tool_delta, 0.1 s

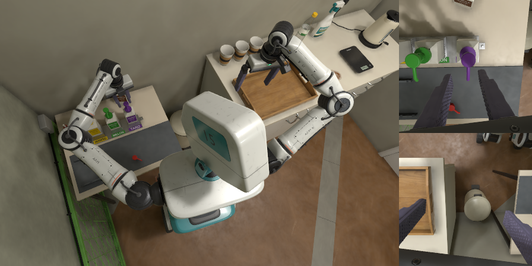R 306 709 533, 0 100 0, -96 0 -29, 128. L -270 961 557, 0 100 1, 84 0 54, 42. Base. Camera 1231, 11 91 39, 99 -12 0

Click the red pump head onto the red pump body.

R500500500500500500500 L462483511500499482500 B500500500
